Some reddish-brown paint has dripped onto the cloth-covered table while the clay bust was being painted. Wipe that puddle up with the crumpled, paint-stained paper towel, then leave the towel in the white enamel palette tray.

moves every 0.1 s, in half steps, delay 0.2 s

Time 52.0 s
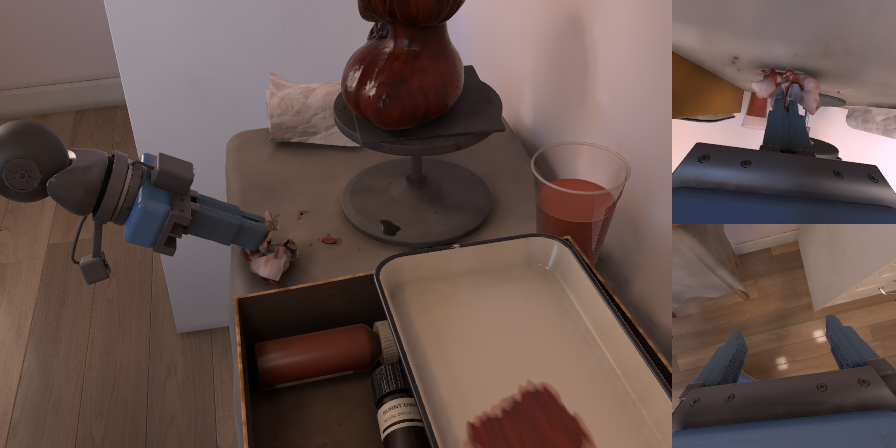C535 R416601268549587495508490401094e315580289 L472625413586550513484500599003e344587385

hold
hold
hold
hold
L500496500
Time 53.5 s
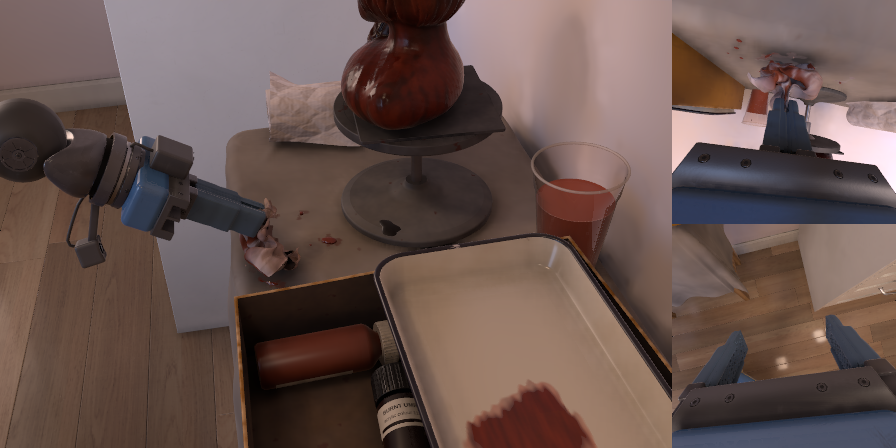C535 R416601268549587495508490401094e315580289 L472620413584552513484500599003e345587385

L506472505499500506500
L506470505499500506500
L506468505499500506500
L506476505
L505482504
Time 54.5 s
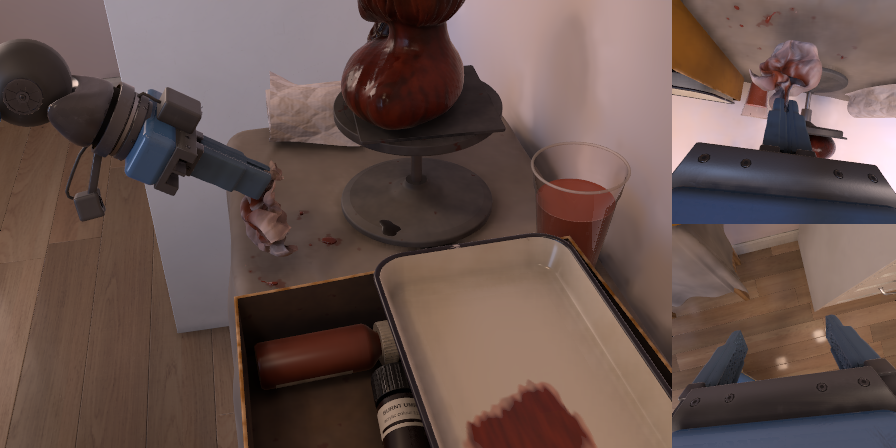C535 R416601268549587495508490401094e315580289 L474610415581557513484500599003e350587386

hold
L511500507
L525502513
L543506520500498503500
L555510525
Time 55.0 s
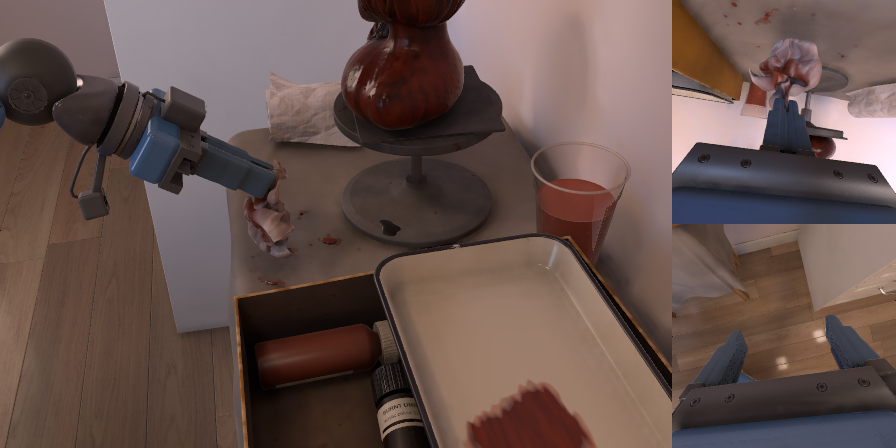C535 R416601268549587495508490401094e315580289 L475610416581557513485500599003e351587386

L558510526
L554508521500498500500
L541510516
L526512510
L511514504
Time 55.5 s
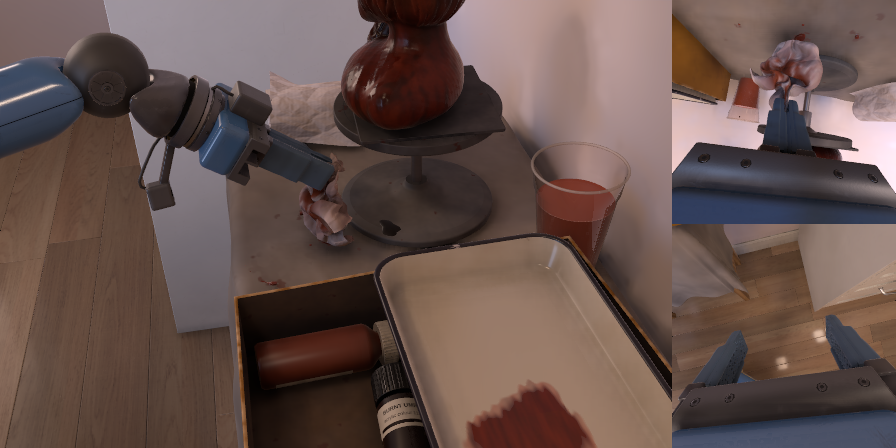C535 R416601268549587495508490401094e315580289 L490613422581558514483500599003e365585391

L501514502
L494514499
L493512498
L494510499
L494508499
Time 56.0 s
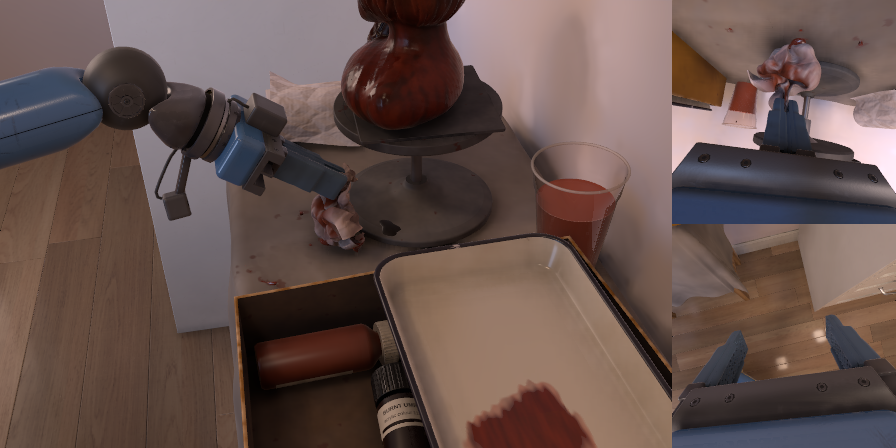C535 R416601268549587495508490401094e315580289 L492617423580558514483500599003e368584392

L492508499
L492510499
L493510501
L494508502
L497506502
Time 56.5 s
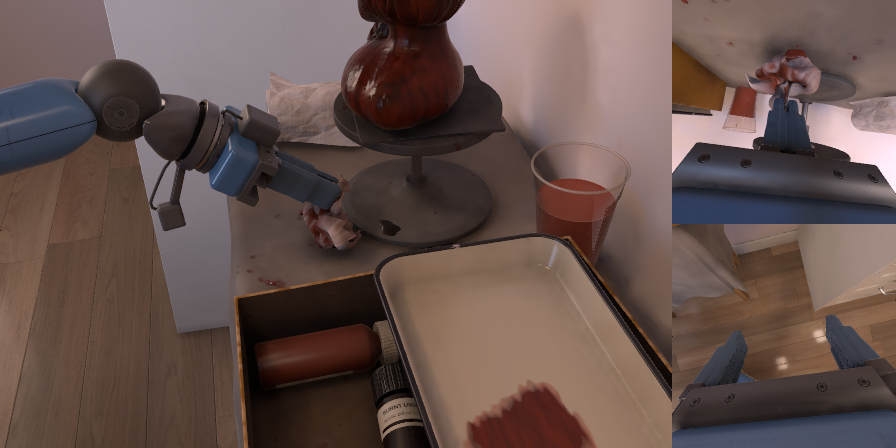C535 R416601268549587495508490401094e315580289 L490620422580558514483500599003e366584391

L499506506
L505504506
L508500504
L509498498
L508500494
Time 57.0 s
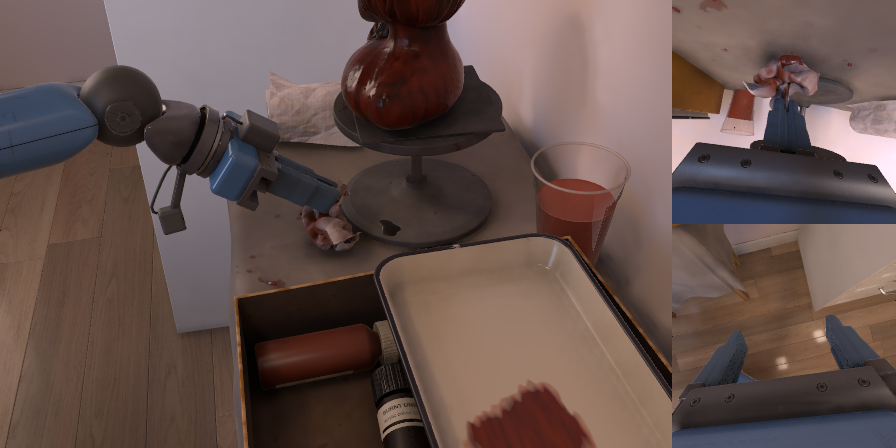C535 R416601268549587495508490401094e315580289 L490622423580558514483500599003e366584391

L503500490
L497498490
L494498492
L490498497
L491498502
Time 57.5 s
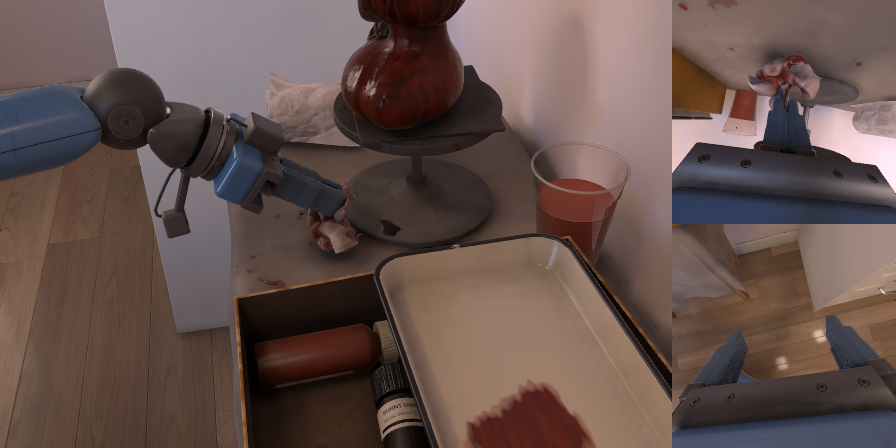C535 R416601268549587495508490401094e315580289 L491622422580558514483500599003e367584391

L494498505
L496494505
L500492503
L501490502
L503488500
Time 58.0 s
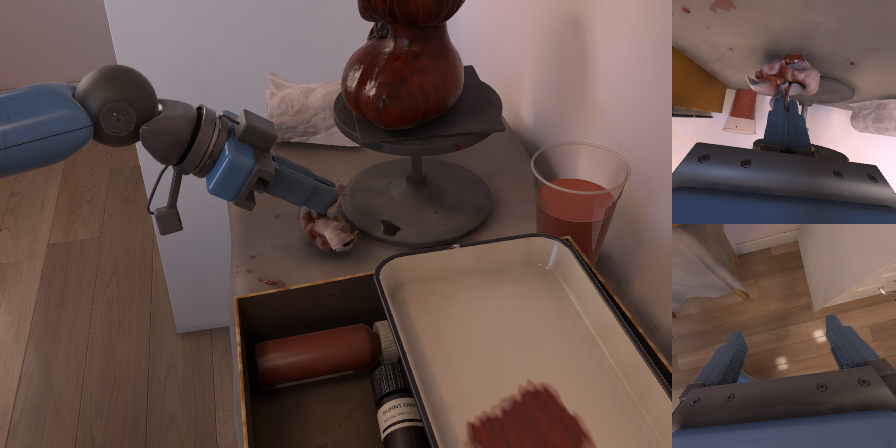C535 R416601268549587495508490401094e315580289 L489621422580558514483500599003e366585391

L504488502
L503488500
L503488500
L503488500
L502488499
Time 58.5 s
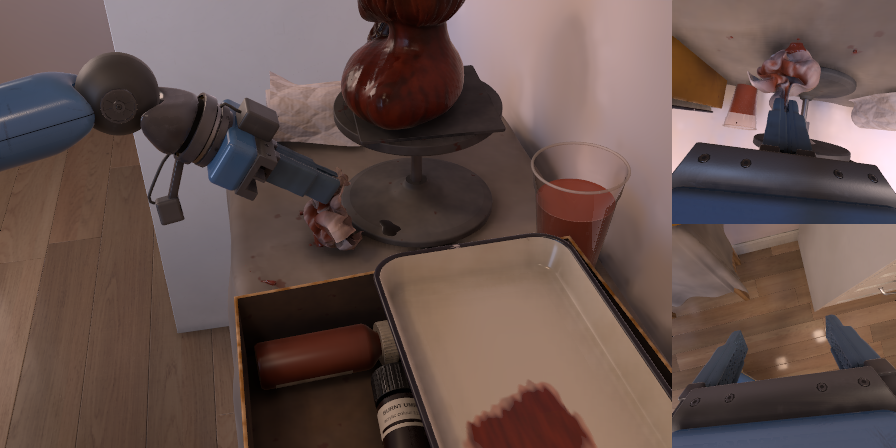C535 R416601268549587495508490401094e315580289 L490618422580558514483500599003e366584391

L499486498
L495482494
L492480486
L485482471500502500500
L477486454500504500500
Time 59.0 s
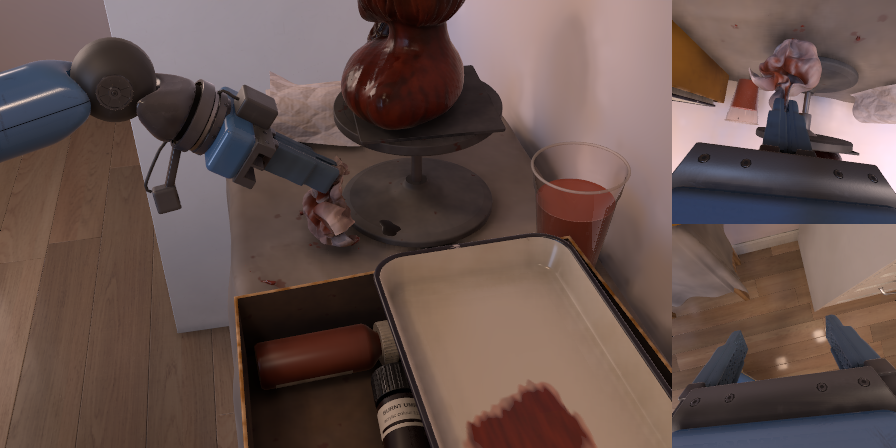C535 R416601268549587495508490401094e315580289 L490614421580558514483500599003e366584391

L471492439500504500500
L466498430500506500500
L473500442500506500500
L483500462500504500500
L492500481
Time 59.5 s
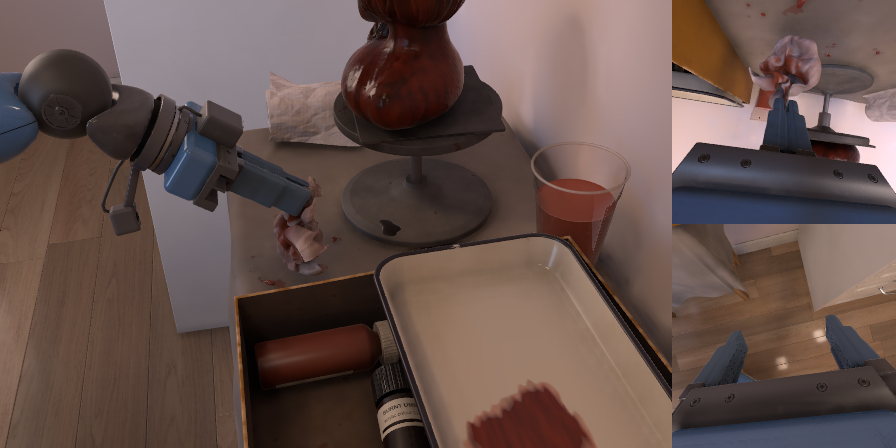C535 R416601268549587495508490401094e315580289 L483611407581558511487500599003e358586387

L496500495
hold
hold
hold
hold
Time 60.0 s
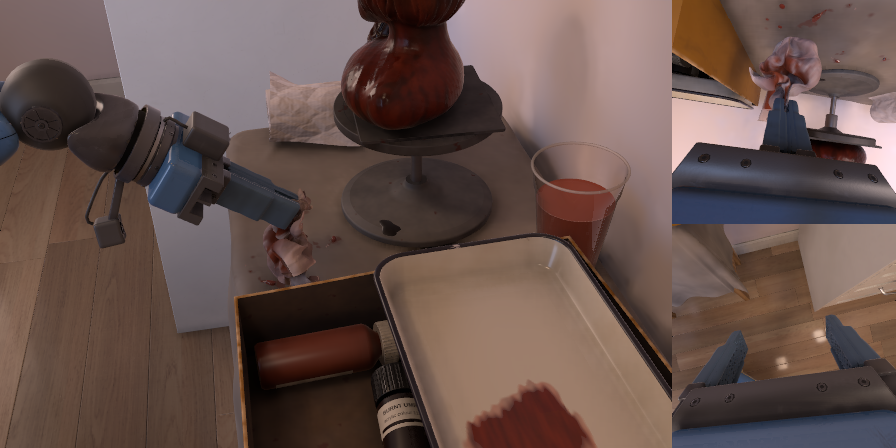C535 R416601268549587495508490401094e315580289 L481611403581558510488500599003e355587386

hold
hold
L497502502
L492506506
L486510511
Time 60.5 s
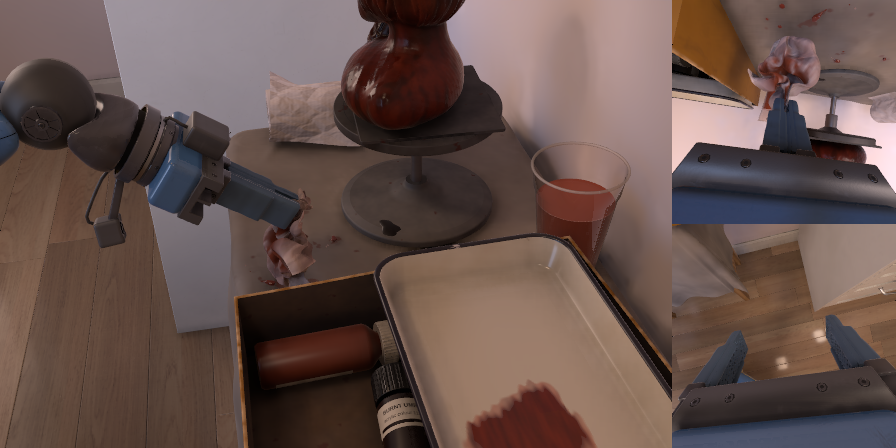C535 R416601268549587495508490401094e315580289 L481611403581558510488500599003e355587386

L481514515500500497500
L486516511
L492514503
L496512498
L498512494
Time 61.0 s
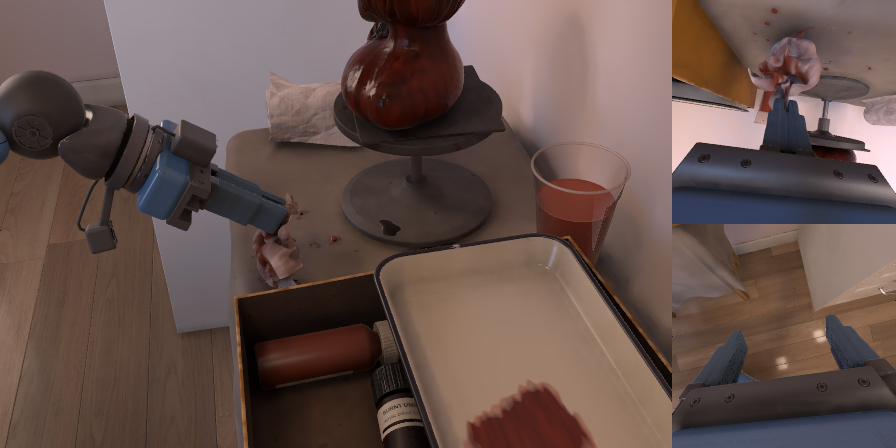C535 R416601268549587495508490401094e315580289 L478615406582557510488500599003e351587386

L498512494
L498512494
L501512494
L501512494
L499508493
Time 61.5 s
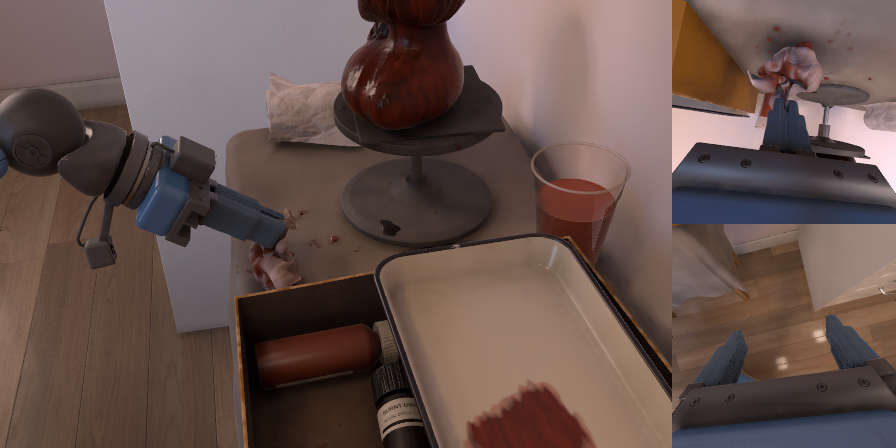C535 R416601268549587495508490401094e315580289 L477618404582557510488500599003e350587385

L500506490
L501504489
L501502492
L501502492
L501504492
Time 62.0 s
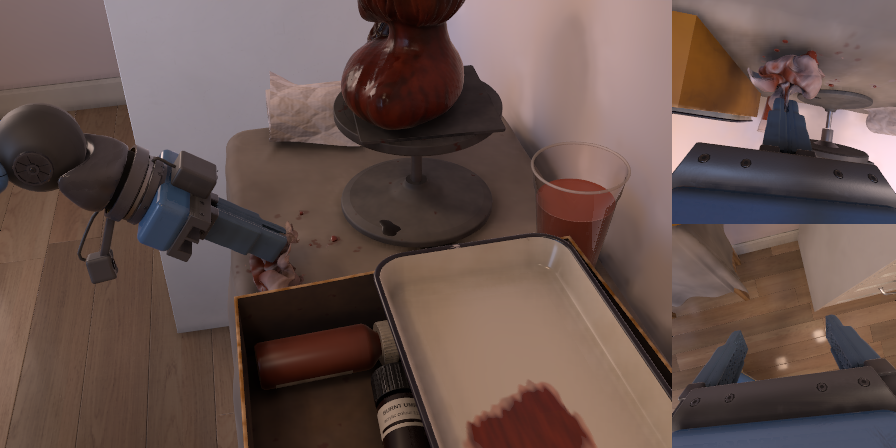C535 R416601268549587495508490401094e315580289 L477621402582557510488500599003e350587385

L503504490
L501502489
L500502490
L501504492
L501504492
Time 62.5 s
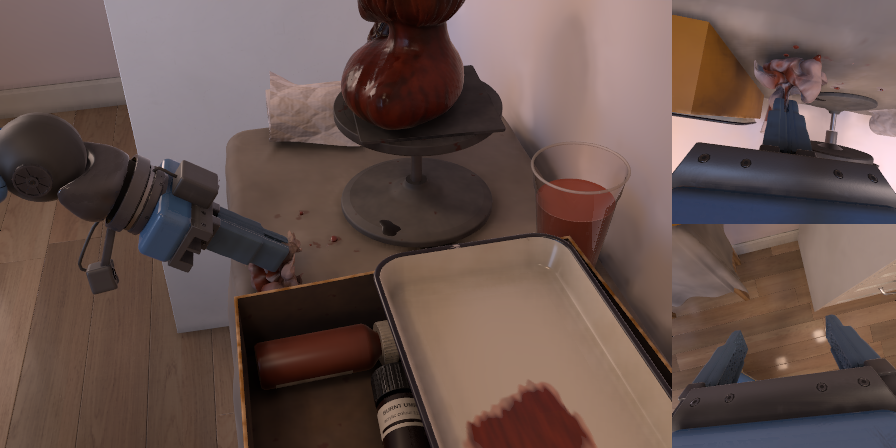C535 R416601268549587495508490401094e315580289 L478621399582557510488500599003e350587385

L502502493
L504502495
L506500498
L506498501
L503496500
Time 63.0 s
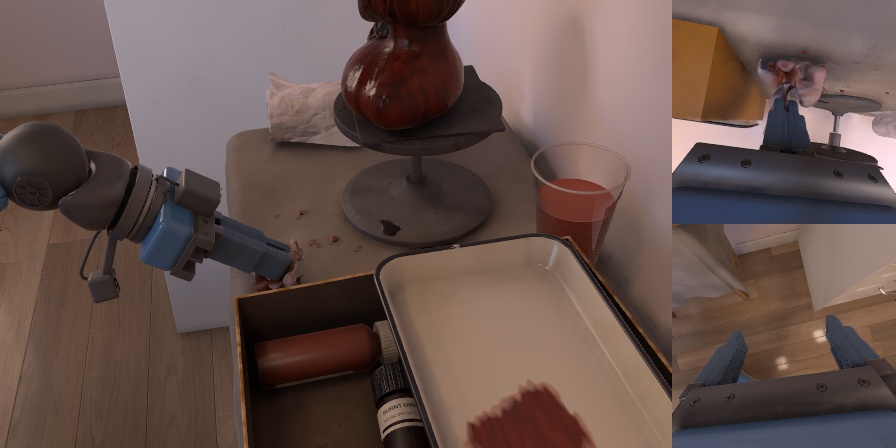C535 R416601268549587495508490401094e315580289 L479622398582557510488500599003e351587385

L501492502
L501490502
L498488501
L498488501
L500488503
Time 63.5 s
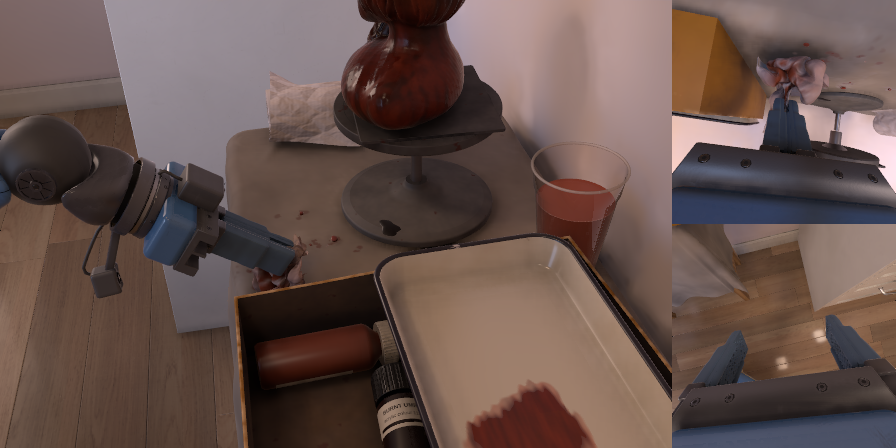C535 R416601268549587495508490401094e315580289 L479621398582557510488500599003e352587385

L500490503
L498490501
L500488500
L500488500
L498488501
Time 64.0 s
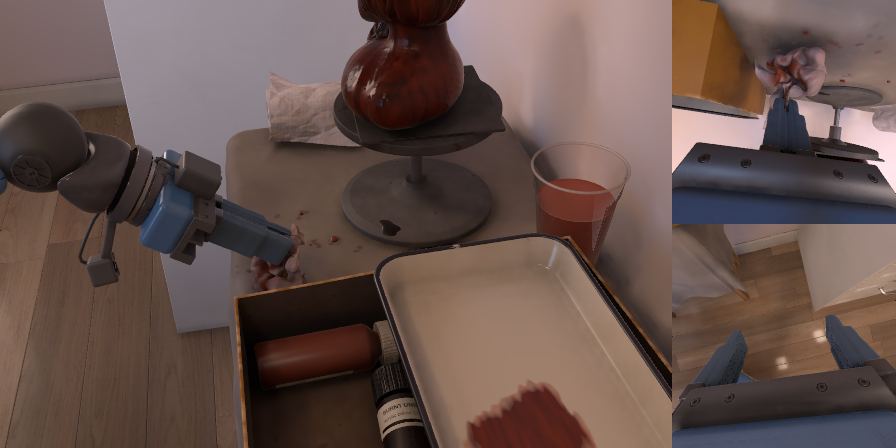C535 R416601268549587495508490401094e315580289 L479618398582557510488500599003e352587385

L498490501
L500488503
L501482502
L503478500
L502480499
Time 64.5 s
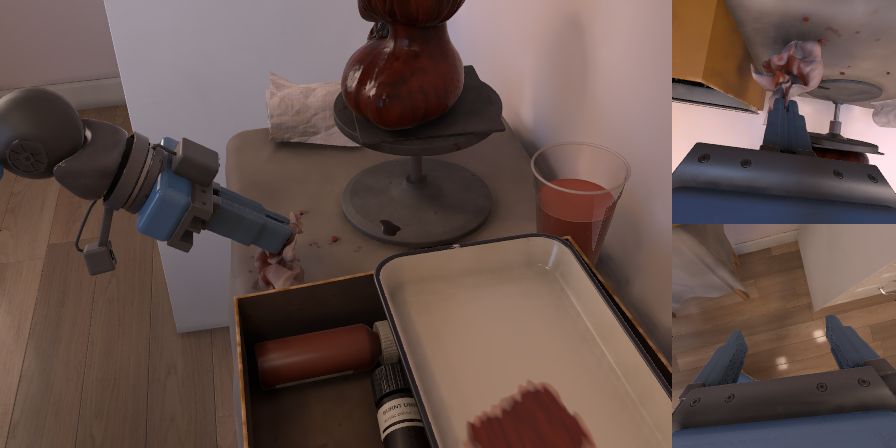C535 R416601268549587495508490401094e315580289 L479615399582557510488500599003e352587385

L502484499
hold
hold
hold
hold
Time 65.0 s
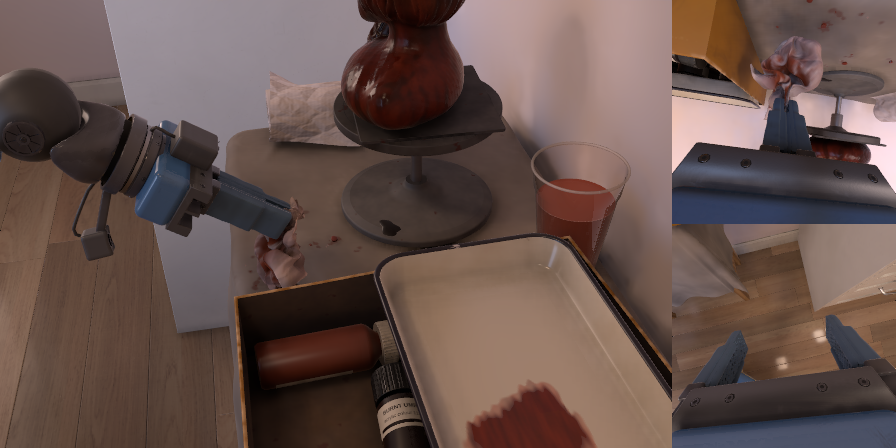C535 R416601268549587495508490401094e315580289 L479611399582557510488500599003e352587385

hold
hold
hold
hold
hold
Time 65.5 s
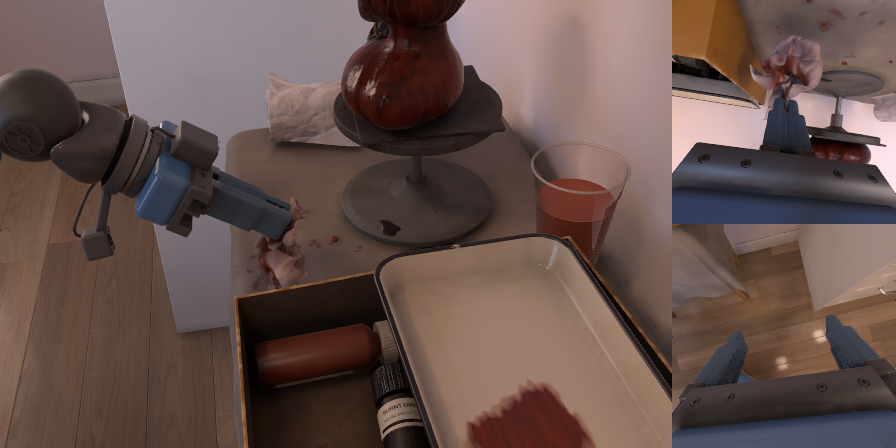C535 R416601268549587495508490401094e315580289 L479611399582557510488500599003e352587385

hold
hold
hold
hold
L503488500
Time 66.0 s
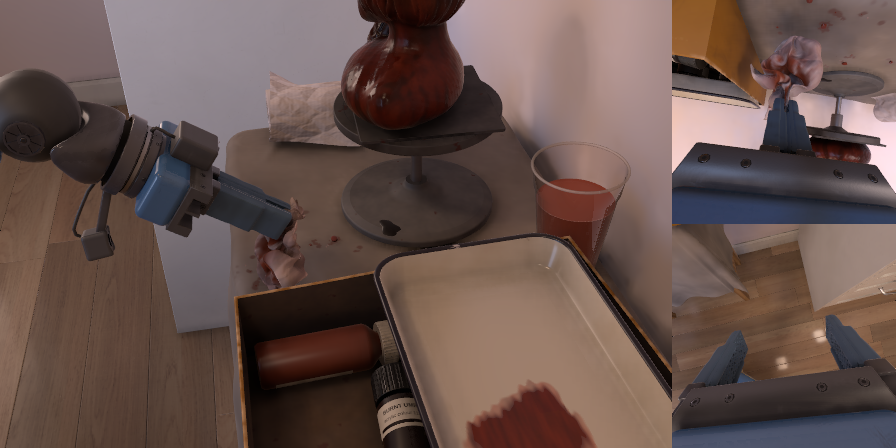C535 R416601268549587495508490401094e315580289 L479611399582557510488500599003e352587385

L507474499500502503500
L513454497499504506500
L519438495499504506500
L531434488499504506500
L543440477499506506500
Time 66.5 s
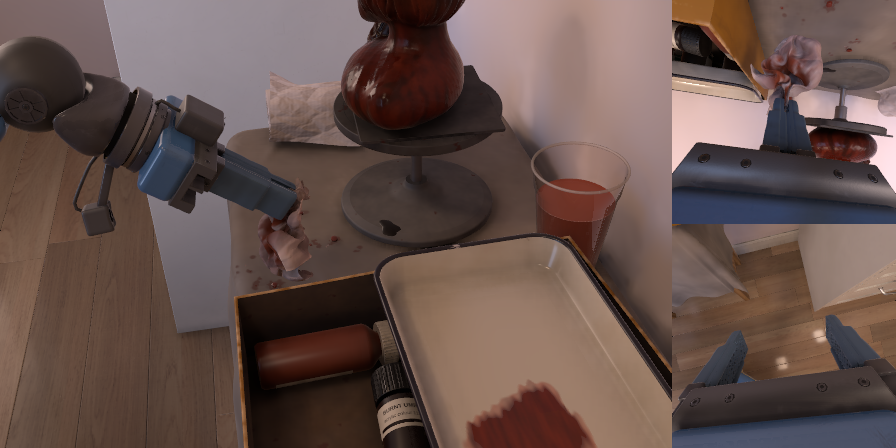C535 R416601268549587495508490401094e315580289 L482603398580559508490500599003e356587386

L560454463500506503500
L576470451500506503500
L587480442500508503500
L592484439500508500500
L590492440500508497500
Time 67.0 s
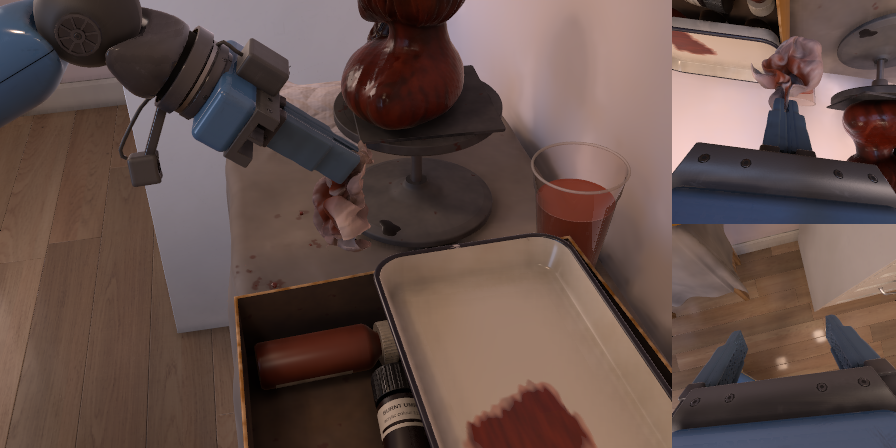C535 R416601268549587495508490401094e315580289 L498591389578562504495500600003e374582385

L587500442499508496500
L585510444499506496500
L582518449501504494500
L568526457499504493500
L553534467
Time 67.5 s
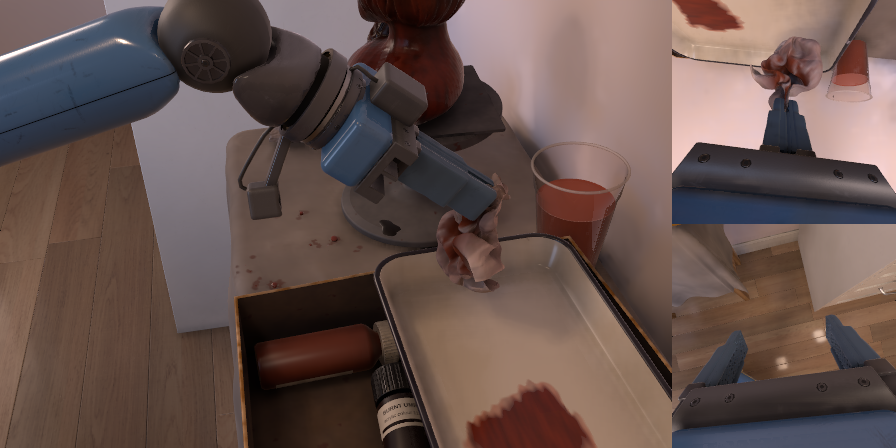C535 R416601268549587495508490401094e315580289 L523591373580560499502500600003e396571381

L530540479500502497500
L507540489
L490540497
L484534499
L480530498
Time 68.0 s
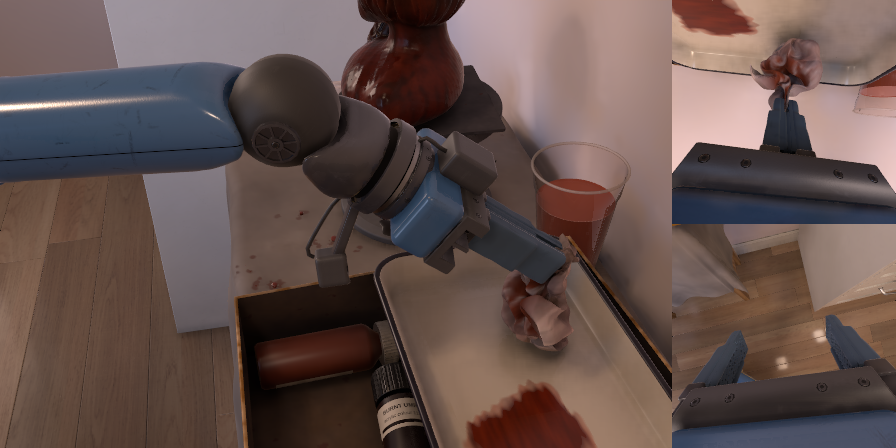C535 R416602268549587495508490401094e315580289 L533601366582558497504500600003e405563377

L479528499
L480524500
L482522499
L486516498
L492510499
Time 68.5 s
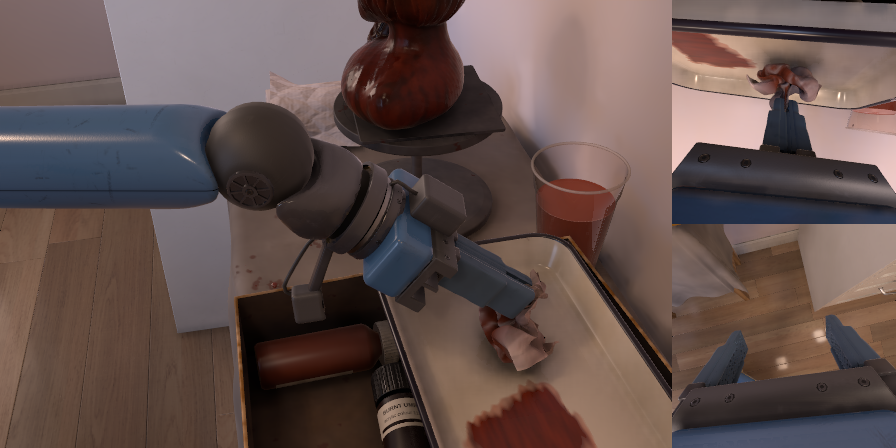C535 R416601268549587495508490401094e315580289 L528608366582558497504500600003e401567377

L497504500
hold
hold
hold
L500498500500500500540
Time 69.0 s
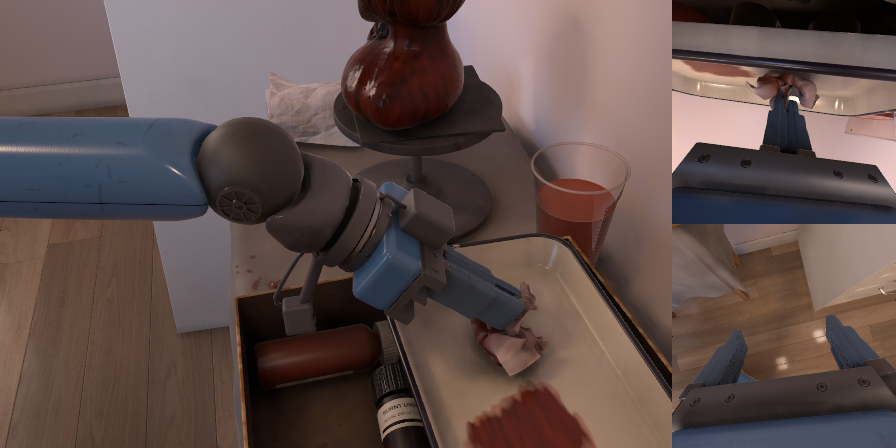C535 R416601268549587495508490401094e315580289 L526611365582558497504500600003e399569377

L500498500500500500540
L500500500500500500540
L500500500500500500540
L498498501500500500540
L498498501500500500540
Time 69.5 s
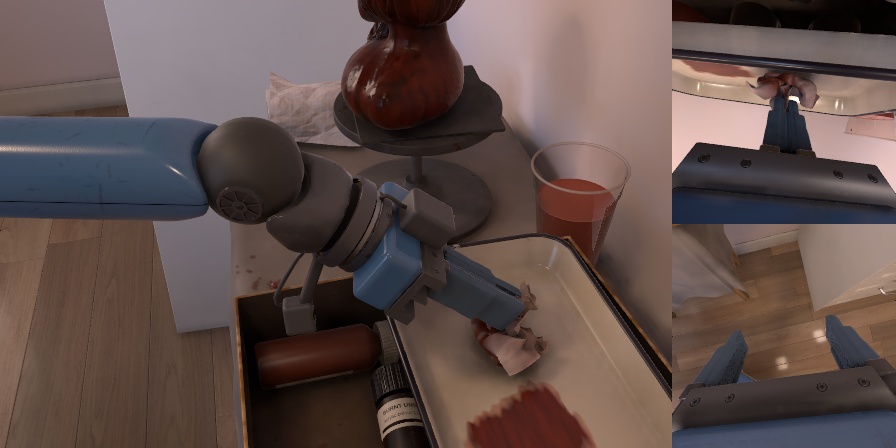C535 R416601268549587495508490401094e315580289 L526611365582558497504500600003e399569377

hold
hold
hold
hold
L497496500
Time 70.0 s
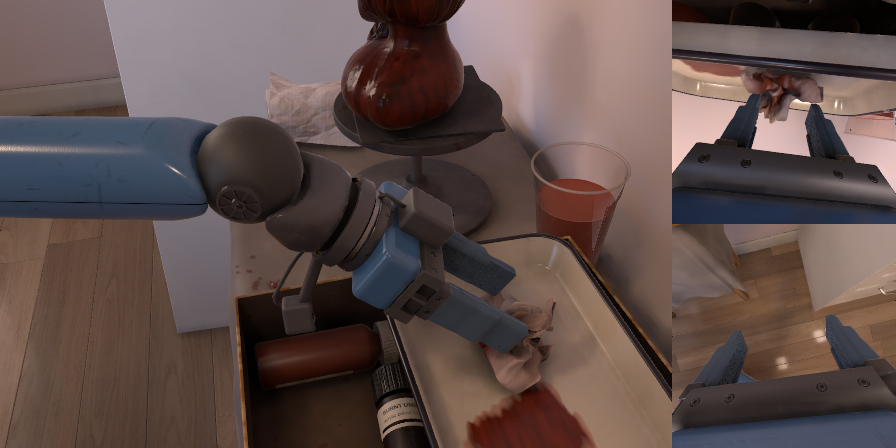C535 R416601268549587495508490401094e315580289 L526611366582558497504500600056e399569377

L493492501
L483484501
L471476502
L463468501
L457462503
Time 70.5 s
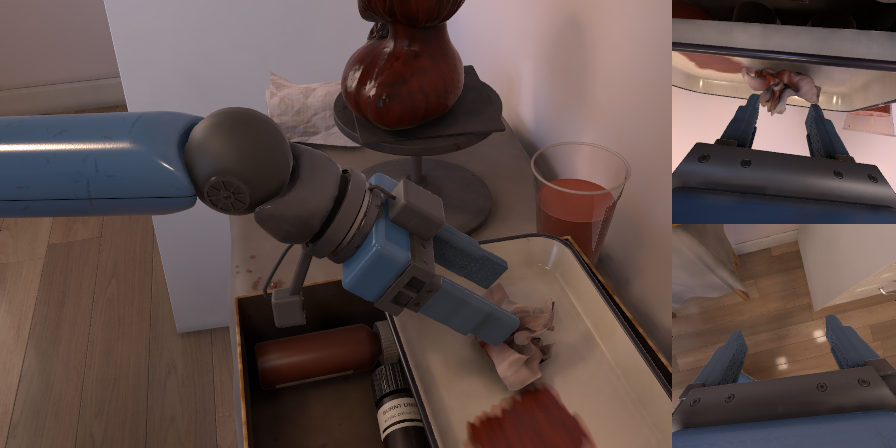C535 R416602268549587495508490401094e315580289 L523608366581558497504500600056e397570378

L451454505
L444448506
L441442505
L439440507
L448450505
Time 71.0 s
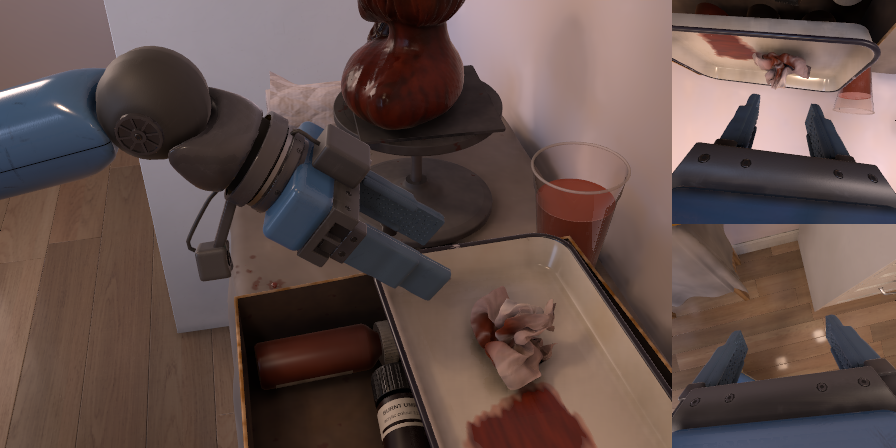C535 R416601268549587495508490401094e315580289 L509596367582558497504500600056e385577379

L464466503
L481480502
L493492501
hold
hold
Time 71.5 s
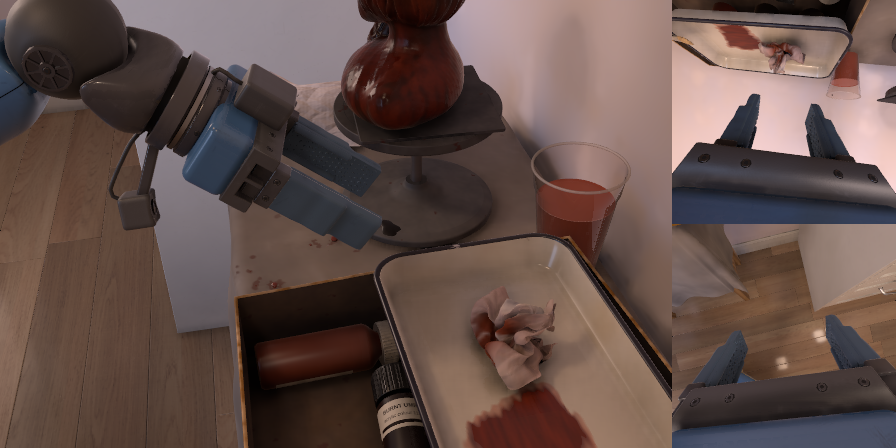C535 R416601268549587495508490401094e315580289 L499586367582558497504500600056e377581380

hold
hold
hold
hold
hold
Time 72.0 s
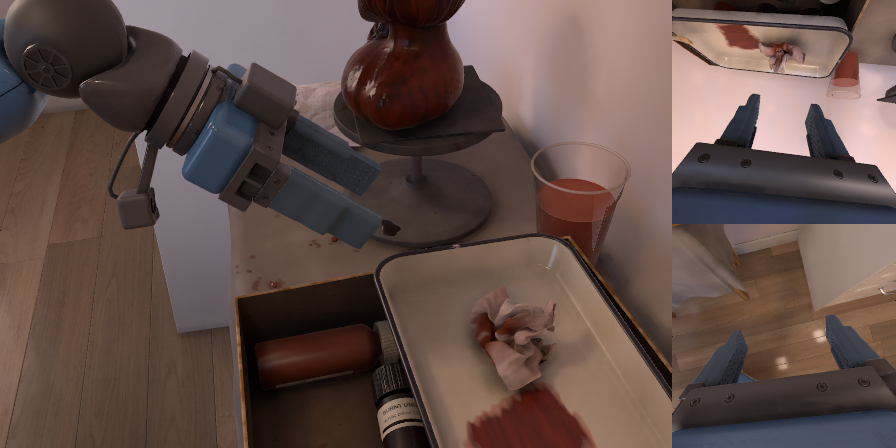C535 R416601268549587495508490401094e315580289 L499586367582558497504500600056e377581380

hold
hold
hold
hold
hold
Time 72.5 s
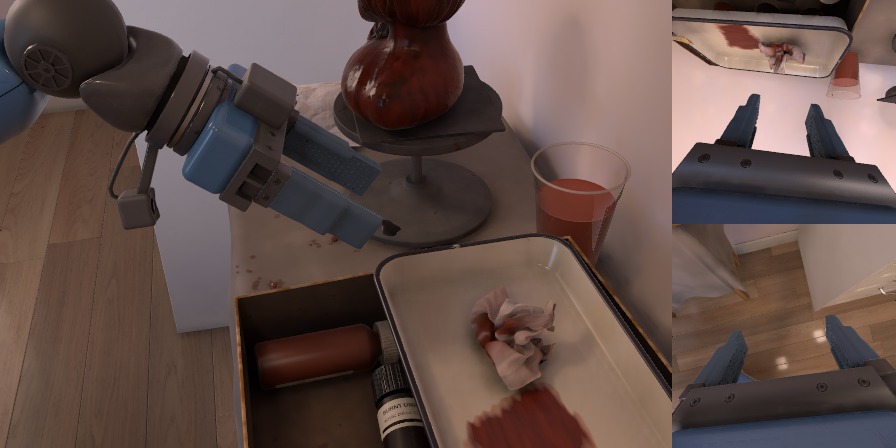C535 R416601268549587495508490401094e315580289 L499586367582558497504500600056e377581380

hold
hold
hold
hold
hold
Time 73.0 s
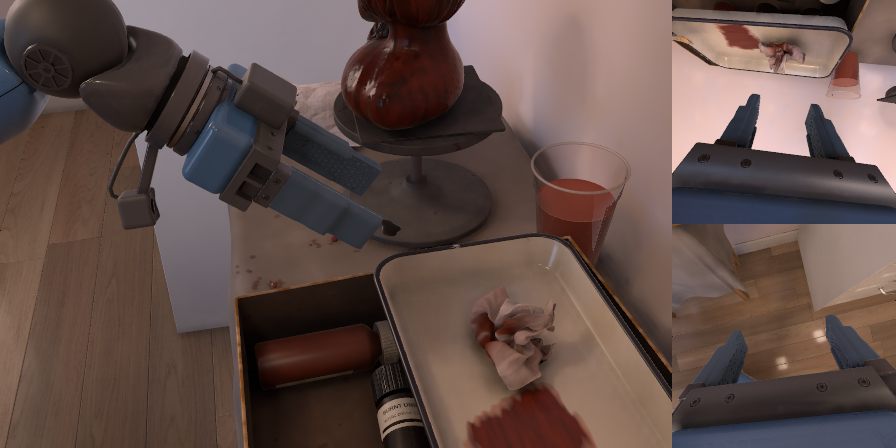C535 R416601268549587495508490401094e315580289 L499586367582558497504500600056e377581380

done
